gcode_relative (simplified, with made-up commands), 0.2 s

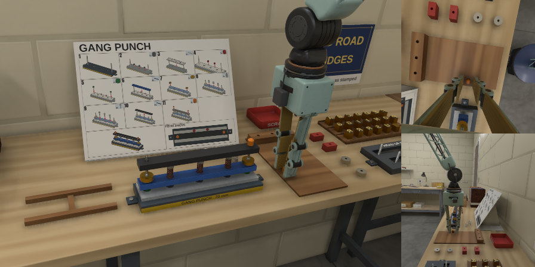R 796 140 30, 0 0 -100, -100 -1 0, 32. Camera 142 645 533, 81 -33 -48, -35 -94 6

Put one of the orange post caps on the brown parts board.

G91 G1 X-0.7 Y0.5 Z29.0 A0.0 B0.0 C0.0 S32.3
